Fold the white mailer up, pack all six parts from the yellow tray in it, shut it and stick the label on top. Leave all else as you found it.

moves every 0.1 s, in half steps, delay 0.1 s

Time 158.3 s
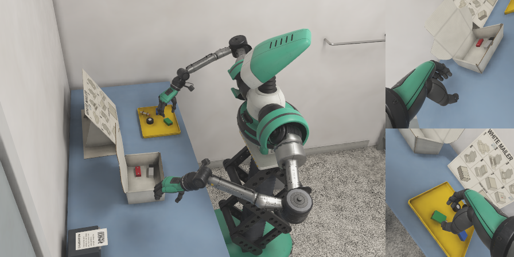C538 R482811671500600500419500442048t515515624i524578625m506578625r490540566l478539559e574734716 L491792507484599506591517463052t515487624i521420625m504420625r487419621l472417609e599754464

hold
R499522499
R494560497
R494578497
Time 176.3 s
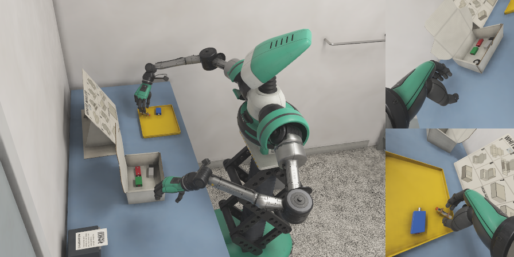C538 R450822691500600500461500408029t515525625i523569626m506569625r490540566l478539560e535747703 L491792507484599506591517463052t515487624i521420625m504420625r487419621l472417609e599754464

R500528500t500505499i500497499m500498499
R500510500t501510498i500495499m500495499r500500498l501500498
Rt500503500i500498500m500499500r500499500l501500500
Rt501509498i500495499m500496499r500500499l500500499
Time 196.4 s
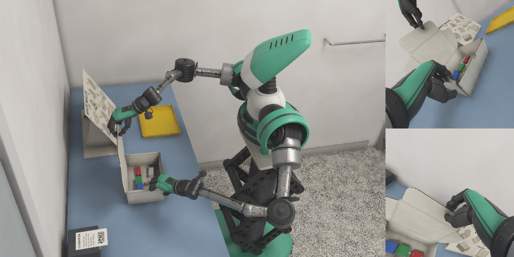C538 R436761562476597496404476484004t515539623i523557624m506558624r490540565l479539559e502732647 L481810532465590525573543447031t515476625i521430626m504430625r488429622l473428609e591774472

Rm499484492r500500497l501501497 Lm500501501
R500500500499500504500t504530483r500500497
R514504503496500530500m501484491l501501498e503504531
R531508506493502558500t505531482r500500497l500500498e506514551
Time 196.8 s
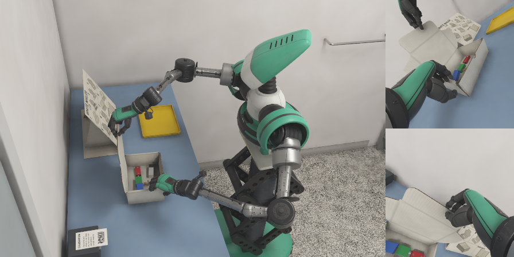C538 R436761562475597496404475484000t515543622i524554624m502555624r490540561l479540556e502732647 L481810532465590525573543447031t515476625i521430626m504430625r488429622l473428609e591774472

R544514507490500569500i495483492l500500498e506528548
R547522504489500568500e504538533
R542530503490500564500t502529483i496481491r500501498l500501498e503542517
R537538503492500559500e501544501
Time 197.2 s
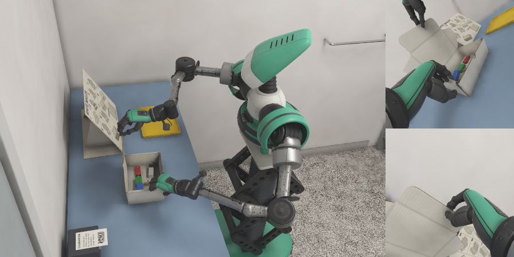C538 R442762563436577490424436488000t517545621i521556625m509556625r490540559l479540553e503737656 L481810532465590525573543447031t515476625i521430626m504430626r488429622l473428609e591774472

R527546504493500552500t503527485i499480490m496482489l500501498
R517554503493500544500t504526486i500479490m496481488r499501499
R508560500494500537500t505526485i499480491m497482490l500501499 Lm501502500
R503560500496500533500t504525485m499480489r499501499
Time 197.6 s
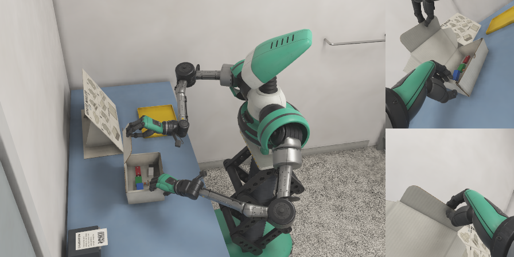C538 R449766564412545485455411493000t516548620i526558625m506558625r490541557l478541551e504745656 L481810532465590525573543447032t515476625i521430626m504429626r488429622l473428609e591774472

R496558499499500527500e503534475
R494548500499500518500t503521489i496485494m501485492r500501499e501524476 Lm500502500
R503514500501500499500t501508496i499495498m501495498r501500500
R511476503504502479500t500501499i501501500m500501500r500500501
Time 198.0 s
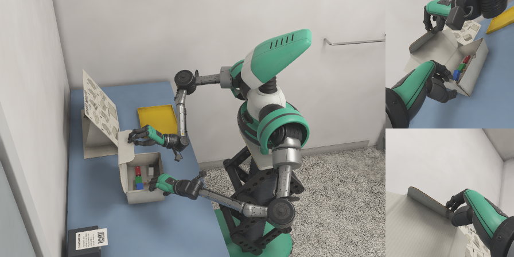C538 R449774564405526484474403496000t515545621i524558625m504558625r490542556l478542551e504752651 L481810532465590525573543447031t515476625i521430626m504430626r488429622l473428609e591774472

R506448503506502460500t501501499i501501500m500502500 Lm500502500
R501440504508500449500t500502499m499500500e500448537 L500502497
R518438524508500446500t500501500i499500500m500500499e504440549 L494468489504496493500
R538444552504500448500t500498500i500503500m500502500 L486432475513488484500
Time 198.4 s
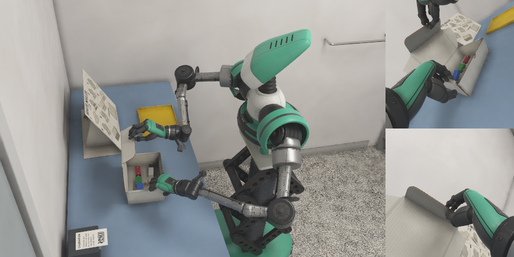C538 R451767564414548486452412492001t516544621i525560626m504560625r490542557l478542551e504746657 L481810532465590525573543447031t515476625i521430626m504430625r488429622l473428609e591774472

R536474583487498448500t499487502i500509500m501510500r500500502l500499501 L470424448528472469500m499500500
R519504603469500449500t499479502i500514499m501515500l501497503 L457440424541460453500i500499500m500498500l500499500
R503528616457502449500t499479503i499512500m502513500r500498506l501498506e572506631 L446452412551454446500
R493536617452502449500t500486501m502507500r500499504l500500504e591504630 L438454415554452452500t500502500i500498500m500498500r500499500l500498500
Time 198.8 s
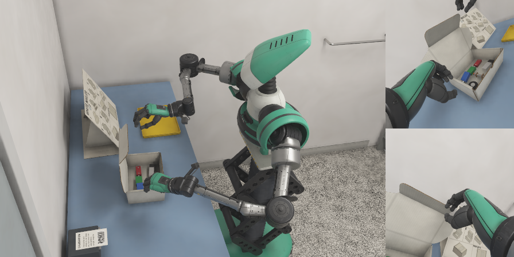C538 R458762579437575480424435497020t515534623i524568625m504569625r490542558l478541552e510741676 L476797522478590537589534469031t515476625i521430626m504431625r488429622l473427609e587770471

R479540606450498451500t500493501m501502500r500500504l500500503e596500613 L423454435555454465500t500503500i500497500m500497500r500497500l500498500
R462542592450492453500t500497500r500500502l500500502 L409454455555456476500t500502500i500499500m500498500r500498500
R432544568452482458500t500498500r500500502 L404454466554458483500t500504500i500496500m500496500r500496500l500497500
R408546547452476463500r500500502l500500502 L407458472549460484500l500497500
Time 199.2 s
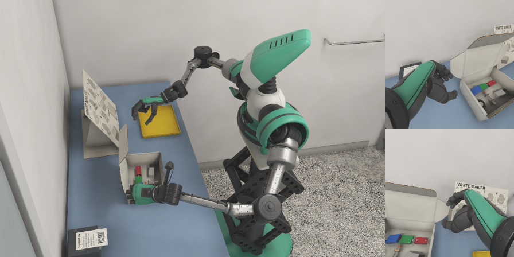C538 R455771600466581452406468513041t515520624i524575626m506575625r490541563l478540557e528741699 L461787509485574566599512509036t515479625i521428626m504428625r488427622l473425609e575770475

R410538531459478473500r500500502 L438474483533472490500
R429528523467484482500 L473490493
R443522517475486486500l501499501
R448524516477488486500e474526475
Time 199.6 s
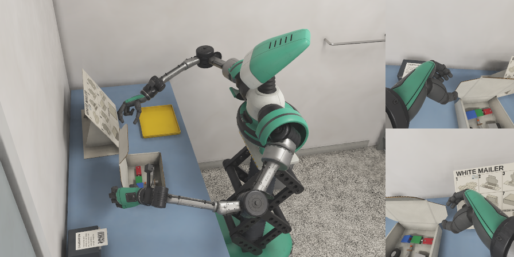C538 R439778606492567427400492504041t515519624i524575626m506575625r490541566l478540559e529742700 L448780505476557579596499529042t515481625i521425626m504425625r487424622l473423609e566770479

R459518513480492489500
R479512507489496494500
hold
hold
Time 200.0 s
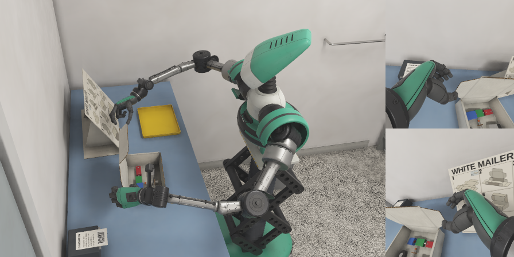C538 R431781609502557418400500498041t515519624i524575626m506575625r490541566l479539560e525747696 L448780505476557578595500530042t515482625i521425626m504425625r487424622l473422609e566770479

hold
hold
hold
R500500500
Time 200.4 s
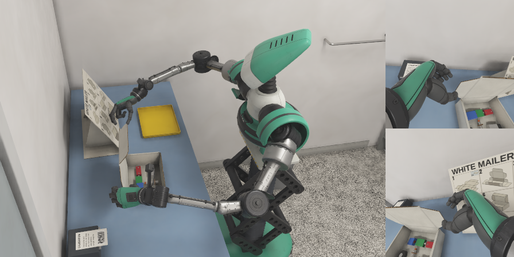C538 R431781608502557418400500498041t515519624i524575626m506575625r490541566l479539560e525747696 L448780505476557578595500530042t515482625i521425626m504425625r487424622l473422609e566770479

R501498499
hold
hold
hold
R501506476t500504500i500496500m501495500 L494506525t500498500i500502500m500502500r500505500l500505500
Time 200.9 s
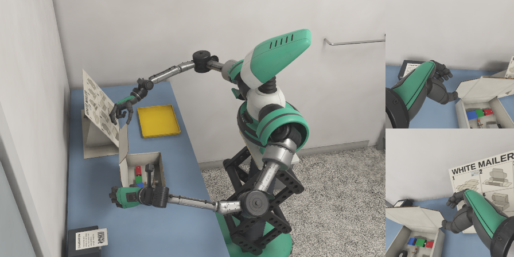C538 R431781608502557418400500498041t515519624i524575626m506575625r490541566l479539560e525747696 L448780505476557578595500530042t515482625i521425626m504425625r487424622l473422609e566770479

R503512452t501508499i500495499m500496499r500500499l500500499 L487512550t501490498i500506499r500506500l500506500
R503514438t500501500i500498500m500499500r500499500l500501500 L485516561t500496500i500504500m500502500r500502500l500502500
R501512442t500504500i500494500m500496500l500501500 L485512555t500493500i500507500m500507500r500504500l500505500e486504511
R501508462t500508501i500490501m500490501r500500501l500500501 L492508537t499491501i500511500m500512500r500509500l500509500
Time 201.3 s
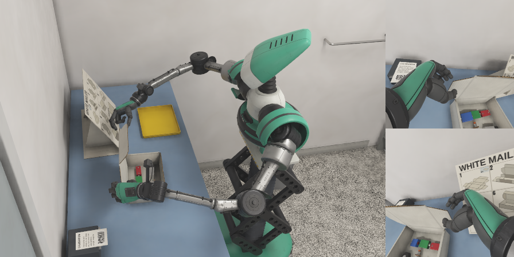C538 R432784599502557418400500498034t515523624i524571625m506572625r490540566l479539559e522747693 L445783515476557578596500530033t515476624i521429625m504427625r487429622l473427609e564771481

Rt500510500i500489500m500489500 Li500509500m500512500r500511500l500511500
Rt500508500i500494500m500495500 L501498501t500496500i500506500m500506500r500505500l500505500
R501498501t500503500i500497499m500496500 Lt500497499i500502499r500503500l500503500
Rt500501500i500498500m500499500 Lt501490497i500506498m500502499
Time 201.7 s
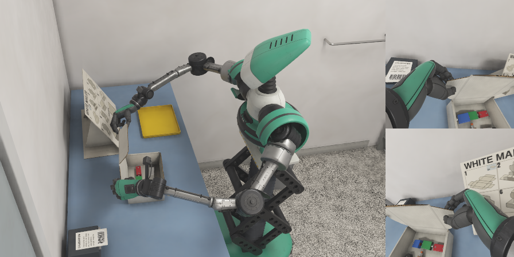C538 R432784596502557418400500498014t515532624i524560626m506562625r490540567l478539560e520747690 L445783518476557578595500530014t515467625i521439626m504439625r487438622l473437609e563772482

Rt500506498i499495498m500495498r500500498l501500498 Lt500497499i500502499m500501499
Rt500501500i501500500m500499500r500500499l501500500 Lt501493498i500504499m500503499r500501500
Rt500504499i500498499m500497499l500500499 Lt501490496i500506498m500504499r500506500l500505500
Rt501515495i499493498m500493497r500501498l500500498 Lt503478490i499512495m500507497
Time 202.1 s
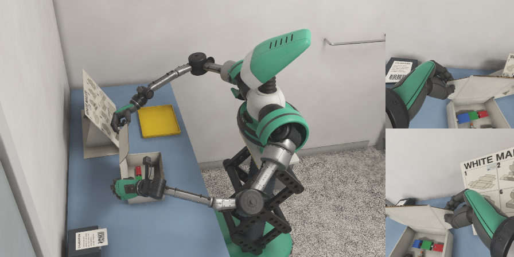C538 R432784596502558418400500498008t515535624i524558625m506559625r490540565l479539559e520747690 L444783518476557578595500530004t516460622i521443624m504441624r487440622l473438609e563772482

Rt500502501i500497501m500496501r500500501l500500501 Lt504470483i499518492m501509496
Rt500497502i500501502r500500501l500500501 Lr501507497
Rt501505498i499498499m500498499r500500501l500500501 Li498518492l500501500
Rt503524489i497488494m499488493r500500497l500500498 Lt503472484i495519491m500509496r501507497l500502500
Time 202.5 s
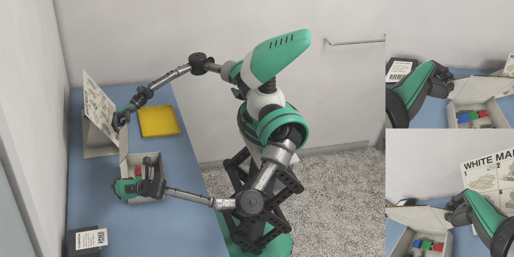C538 R432784596502558418400500498003t515538624i524556626m506555626r490540566l479539560e520747690 L444783518476557578595500530000t517456621i525445624m505444624r487444622l473443609e563772482

Rt505538479i496479490m498481489l501500497 Lr501506498
Rr500500497
R501498501t505534481i497481491r500500497l501501497 L503498500500498500500
R510500501499510499500t505534480r500500497 L508498503503488500500
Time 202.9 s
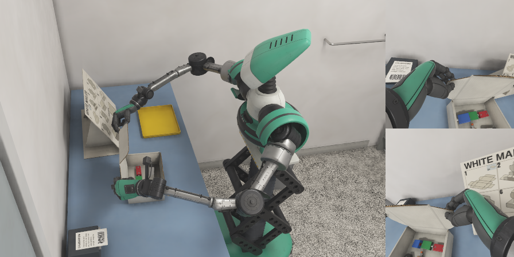C538 R432784596502558418400500498000t516542623i523554625m507554624r490540563l479539557e520747690 L444783518475557578595500530000t517457621i526445624m505444624r488445622l473445609e563772482

R520500500496522499500r500500497l500500498 L517500506503478500500
R527500499496528499500m497482489r500500497l500500498 L524498507504472501500
R531500494494532500500e523542514 L528498511506468500500
R535500490493540499500r500501498l500501498e523562506 L531498520507460501500
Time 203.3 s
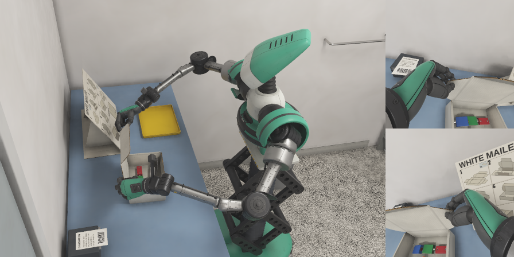C538 R435784596490556418401501513000t516542623i522554625m507554625r490540559l479540554e522747693 L447783518463556574589500545000t517457621i526446624m505444624r488444622l473445609e569772479

R537500486492550500500e514562494 L531498531508452503500t503471483i494519490
R537500477489554503500e500552480 L528498540510448504500
R537500469487554504500t505533481r499501498l500501499 L524498544510448507500
R534500460489552503500 L518502544510448507500
